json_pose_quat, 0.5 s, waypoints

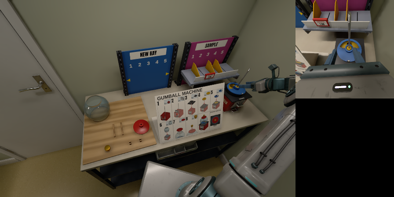R 721 -245 224, 57 48 -66, 64 -77 -1, 52. Base. Head 15 49. Camera -1 170 766, 64 18 -75, 27 -96 0
{"arm": {"position": [0.721, -0.245, 0.224], "rotation": [0.144, -0.858, -0.307, -0.385], "gripper": 0.052}, "base": [0.000, 0.000, 0.000], "head": [0.270, 0.851]}

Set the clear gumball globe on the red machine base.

{"arm": {"position": [0.652, -0.161, 0.280], "rotation": [0.171, -0.851, -0.334, -0.368], "gripper": 0.092}, "base": [0.000, 0.000, 0.001], "head": [0.269, 0.851]}
